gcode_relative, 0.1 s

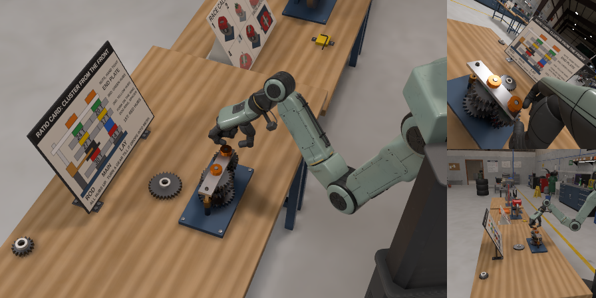R 449 384 137, -1 1 -100, 23 97 0, 19, tips 23 29 129, 23 82 130, 8 52 89, -13 48 80. Base. Camera -743 547 1464, 66 -8 -75, -11 -99 0

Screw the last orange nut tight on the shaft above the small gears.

G91 G1 X-0.7 Y0.5 Z-0.4 A0.0 B0.0 C0.0 S19.6
M100 (index) 0.4 0.8 1.1
